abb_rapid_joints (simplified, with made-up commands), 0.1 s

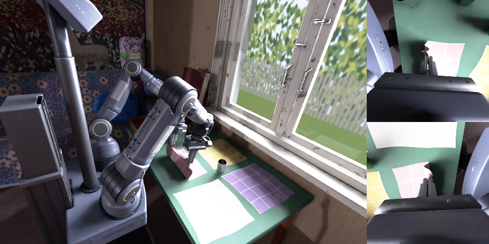R joints -19 34 -2 99 -15 66 -62, 410 -108 98, -22 0 -98, -98 1 22, 1. L joints -5 38 22 98 -28 70 -48, 407 77 93, -22 1 -98, 98 -2 -22, 2. Torso joints 418. Base. Camera -26 -688 669, 49 75 -45, 85 -52 6
T_ROB_R: MoveAbsJ [-18.9,33.5,-2.0,99.4,-15.0,66.2,-61.6], v10, fine, tool0;
T_ROB_R: g_MoveTo 1.3;
T_ROB_L: MoveAbsJ [-5.2,38.1,22.2,98.3,-27.8,69.6,-48.0], v10, fine, tool0;
T_ROB_L: g_MoveTo 2.2;
Set_torso [417.8];
Set_base [0.0,0.0,0.0];

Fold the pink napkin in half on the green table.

T_ROB_R: MoveAbsJ [-17.3,36.6,-1.8,94.8,-14.2,68.6,-63.6], v200, fine, tool0;
T_ROB_R: g_MoveTo 0.0;
T_ROB_L: MoveAbsJ [-5.1,41.1,21.7,94.0,-27.7,72.1,-49.5], v200, fine, tool0;
T_ROB_L: g_MoveTo 5.4;
Set_base [0.1,0.1,0.0];
